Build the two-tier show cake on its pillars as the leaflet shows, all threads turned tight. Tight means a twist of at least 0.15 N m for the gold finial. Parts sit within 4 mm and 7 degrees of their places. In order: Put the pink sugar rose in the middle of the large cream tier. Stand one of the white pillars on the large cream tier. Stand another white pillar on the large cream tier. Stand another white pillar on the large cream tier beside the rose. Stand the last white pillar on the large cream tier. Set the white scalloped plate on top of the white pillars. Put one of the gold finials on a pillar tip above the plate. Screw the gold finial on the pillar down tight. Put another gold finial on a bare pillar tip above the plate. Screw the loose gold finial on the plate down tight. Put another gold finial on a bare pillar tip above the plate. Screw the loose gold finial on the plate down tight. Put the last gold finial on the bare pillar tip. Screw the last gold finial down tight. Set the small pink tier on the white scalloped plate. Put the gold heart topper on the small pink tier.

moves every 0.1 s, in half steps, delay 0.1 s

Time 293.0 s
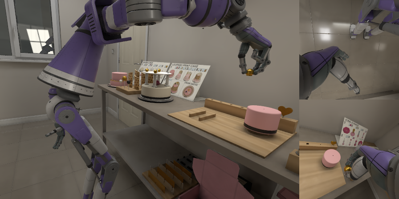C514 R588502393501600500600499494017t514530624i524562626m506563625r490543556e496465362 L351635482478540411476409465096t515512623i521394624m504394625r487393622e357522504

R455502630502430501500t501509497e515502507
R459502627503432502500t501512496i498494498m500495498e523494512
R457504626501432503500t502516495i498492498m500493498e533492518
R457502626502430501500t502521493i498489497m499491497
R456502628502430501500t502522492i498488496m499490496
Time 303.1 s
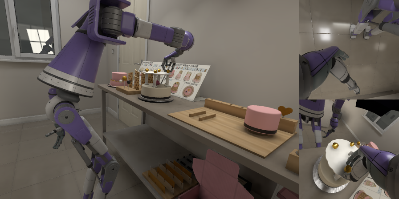C514 R535515538500600500407499536026t515526624i523568625m506567625r490540566e531469466 L351635482478540411476409465096t515512623i521394624m504394625r487393622e356522504

Rt500503500i500496500m500496500
Rt500502500i500499500m500499500
Rt502517495i499493498m500493497r500500498
Rt503530488i498487495m499487494r500500497
R500500500500508500500t504534485i498484494m499485493
R502500501498548499500t504533485i498482493m499483492r500500497e523500444
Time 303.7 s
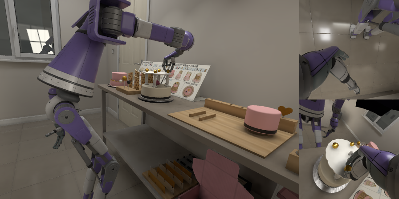C514 R535515538500600500407500536017t516531623i523563625m506563624r490541564e531469466 L351635482478540411476409465096t515512623i521394624m504394625r487393622e356522504

R503500499498590499500t503530487i498484494m500485493r500500497
R502500497500606500500t503525490i497486495m501487494
R501500498502608501500t503526490r500500497e524482404
R500500500502600501500t503525490m500487495
R500500500500590500500t503523491i498487496m499488495r500501497
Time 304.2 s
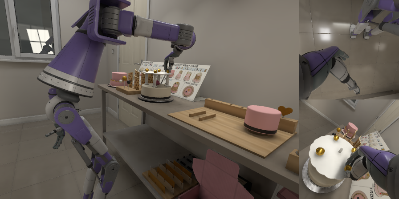C514 R535515538500600499462501592016t515532623i524562625m507563624r490541560e539466443 L351635482478540411476409465096t515512623i521394624m504394625r487393622e356522504

R500500500500586500500t503521493i498489497m499489496
R500500500500586500500t502519494i498490497m499490496r500501498e501484491
R500500500500588500500t502517495m500491497r500501498
R500502500500594500500t502515495i498492497m500492497
R500502500500604500500t502514495m500493497r499501499
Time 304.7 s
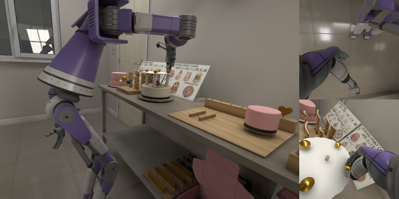C514 R535515538500600499532501595016t515531624i524563625m506563625r490542556e539462441 L351635482478540411476409465096t515512623i521394624m504394625r487393622e356522504

R502502501500614500500e486496576
R502500501501618498500t502518494i498490497m500491497
R500500500498616499500t503526490i498487496m500488495
R500502500498620499500t504529488i498486495m499487494e457500603
R500502500497620501500e448468602
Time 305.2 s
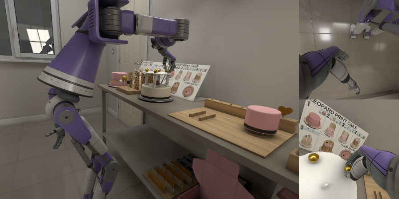C514 R535515538499600500599501512016t515531624i524562625m506562624r489543555e532462465 L350635482478540411476409465096t515512623i521394624m504394625r487393622e356522504

R500502500498618499500t503527489m499488495e440444597
R500500500498618499500t503526490i497487495e434458591
R502498501500618500500t503524491i497488496m501489496
R502500501500602500500t503522492i498489496m501490496e446522561
R501500498500558500500t503520493i499490497m500491496
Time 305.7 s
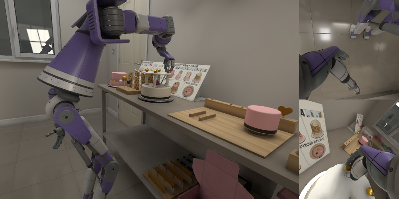C514 R535515538499600500556501417016t515531624i523562625m506562625r489543555e516457487 L351635482478540411476409466096t515512623i521394624m504394625r487393622e356522504

Rt502518494i499491497m500492497
R501500498501502498500t502516495i498492497m500493497
Rt502515495
Rt502516495i498493498
Rt502518494i498492497m499492497
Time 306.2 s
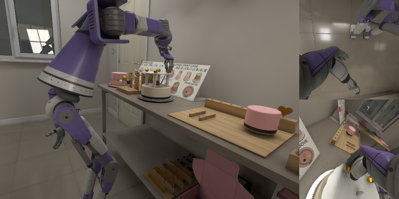C514 R535515538500600501542500409016t515531624i524562625m506562625r489543555e515457488 L351635482478540411476409465096t515512623i521394624m504394625r487393622e356522504

Rt503520493i498491497m499491496
R500500500500496500500t501509498i499496499m500496499
R500500500499488502500t500499500i501500500m501500500
R501500498499456502500i500501500m501501500e525496475
R501500498500416500500t500498500i500502500m500502500
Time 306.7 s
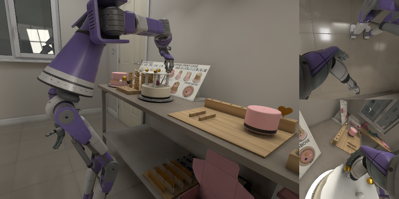C514 R535515538500600500549500413019t516529624i524563625m506563625r489543555e516457488 L351635482478540411476409466096t515512623i521394624m504394625r487393622e356522504

R501500498501392498500t499498500i500502500m500503500
R500500500501384498500t499497500i500503500m500504500
R500500500500382500500e550470416
R498500499499386502500
R498500499499384502500i500502500m500501500r500499503e542482406
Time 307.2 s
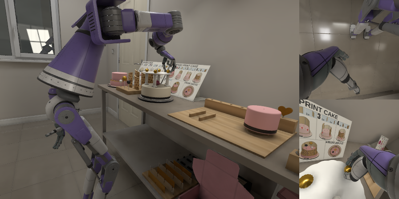C514 R535515538501600500600499505027t515525624i524567625m506568625r489543555e530450466 L351635482478540411476409465096t515512623i521394624m504394625r487393622e356522504

R498500499501384503500t500499500m500501500r501498506
R501500498502382501500i500502500m500501500r501497507e532500400
R501500498502384501500r500499506
R502500501502396501500m500501500r500500505
R502500501501410503500
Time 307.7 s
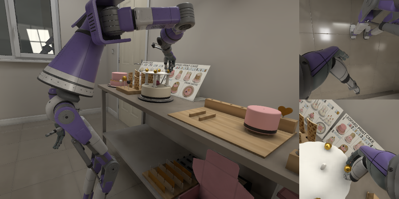C514 R535515538501600499553500585029t515525624i524569625m506569625r490540563e537450447 L351635482478540411476409465096t515512623i521394624m504394625r487393622e356522504

R502498501501420503500e505510477
R502500501502424501500
R503500502502424501500
R502500501502426501500e503572511
R502502501500416500500e496590533
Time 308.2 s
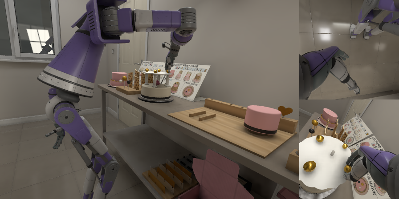C514 R535514538500600500483500599029t515525624i524569625m506569625r490541566e539455441 L351635482478540411476409465096t515512623i521394624m504394625r487393622e356522504

R501504498498400499500
R500502500500388500500
R499498502501386498500
R497500501500408500500
R497498501500452500500
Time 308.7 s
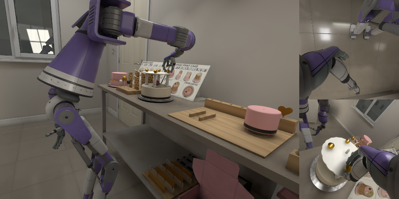C514 R535515538500600501411499546029t515525624i524569625m506569625r490541566e534469459 L351635482478540411476409465096t515512623i521394624m504394625r487393622e356522504

hold
hold
hold
hold
hold
